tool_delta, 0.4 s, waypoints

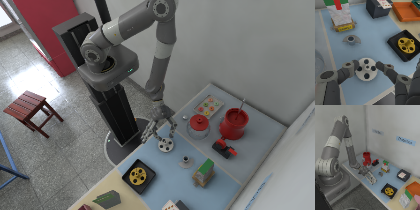R -44 908 479, 14 74 -66, -96 -7 -28, 41, tips 0 -33 176, 30 125 157, 0 31 178, -30 124 157. Base. Camera 1012, -8 79 61, 100 10 0

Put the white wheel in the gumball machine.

R465501543494499507501t500500500i500500500m500500500r500500500 B500500500
